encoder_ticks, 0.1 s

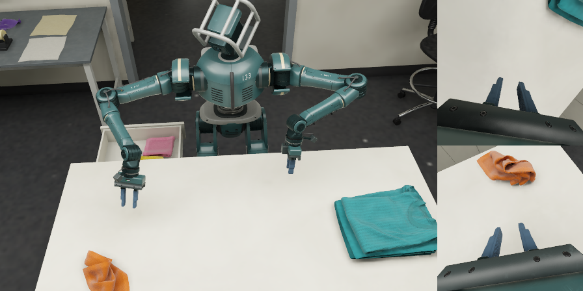R joints 87 75 -96 102 -118 59 48, 529 -437 926, 51 -15 -85, -22 -97 4, 35. L joints 103 63 -111 130 -104 69 -22, 397 220 931, 26 -8 -96, 97 0 26, 31. Torso joints 385. Base. Camera 1572 -74 2281, -70 0 -71, 4 100 -4
3034,2899,952,3204,705,2716,2597,35,3224,2769,782,3527,865,2830,1803,31,385,0,0,2048

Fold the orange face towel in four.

3002,2857,956,3145,608,2665,2692,38,3224,2769,782,3527,865,2830,1803,31,385,0,0,2048
